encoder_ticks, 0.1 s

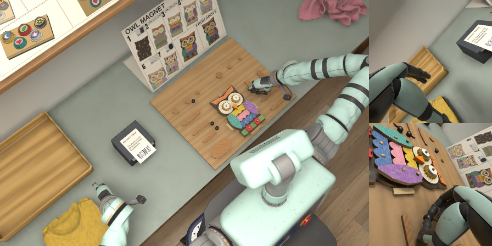R joints 35 107 -61 123 102 -15 -13, 387 -372 9, 0 0 -100, 80 60 0, 4, tips 14 26 90, 15 49 91, 5 37 60. L joints -7 96 31 137 99 -83 76, 401 334 190, -1 0 -100, -100 0 1, 81, tips 13 10 103, 18 -89 104, 3 -90 105. Torso joints 192. Base. Camera 76 344 1431, 27 -27 -93, -67 -74 2
2441,3269,1356,3444,3204,1877,1902,4,14,26,90,15,49,91,5,37,60,1964,3141,2398,3605,3178,1107,2912,81,13,10,103,18,-89,104,3,-90,105,192,0,0,2048

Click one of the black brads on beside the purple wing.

2443,3272,1359,3445,3215,1873,1896,0,15,30,89,16,45,90,5,37,57,1964,3141,2398,3605,3178,1106,2912,81,13,10,103,18,-89,104,3,-90,105,192,0,0,2048
